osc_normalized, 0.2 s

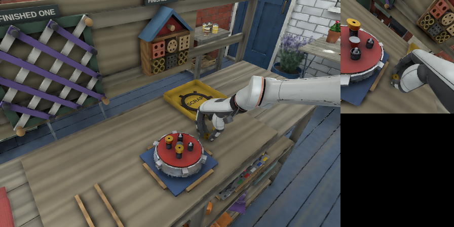R 588 -110 39, 0 0 -100, 100 1 0, 15, tips 22 48 176, 33 86 178, 8 84 177, -14 58 83, -30 58 75. Base. Camera 238 390 614, 59 -51 -63, -63 -77 3

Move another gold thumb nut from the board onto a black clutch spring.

[-0.001, 0.000, 0.008, 0.000, 0.000, 0.000, 0.99, 0.000, 0.000, 0.000, 0.000, 0.000, 0.000, 0.000, 0.000, 0.000, -0.003, 0.002, -0.007, -0.002, 0.004, -0.007, 0.000, 0.000, 0.000]
